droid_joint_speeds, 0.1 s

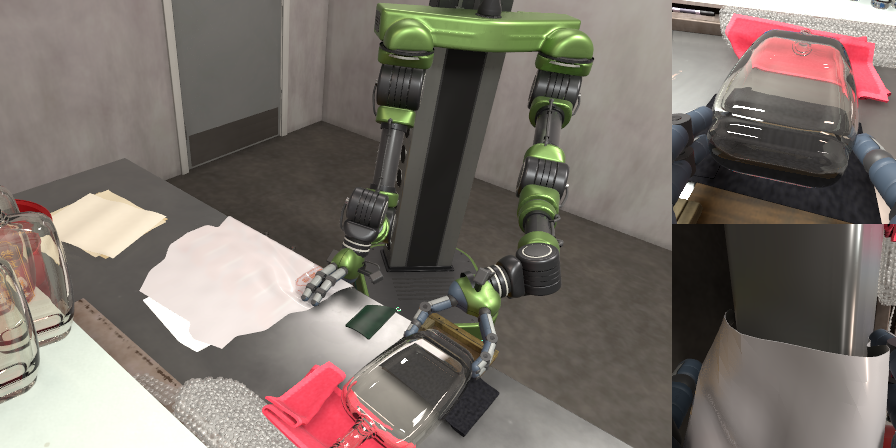R joints 20 20 113 -7 -113 15, 622 -470 710, 68 -55 -48, 37 -30 88, 123, tips 0 -71 146, 12 70 146, -12 70 147. L joints -26 67 27 70 -61 28, 819 -286 806, 69 -63 -35, -67 -74 0, 103, tips 0 60 146, 12 -59 147, -12 -60 147. Torso joints 268. Camera 1350 -570 1403, -83 13 -55, 11 99 7

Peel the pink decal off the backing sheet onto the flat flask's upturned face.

[0.06, -0.65, 0.77, -0.08, 0.25, -0.11, 0.07, 0.000, 0.000, 0.000, 0.000, 0.000, 0.000, 0.000, 0.000, 0.000, 0.00, -0.01, 0.02, -0.01, 0.00, 0.01, 0.30, 0.000, 0.000, 0.000, 0.000, 0.000, 0.000, 0.000, 0.000, 0.000, 0.000]
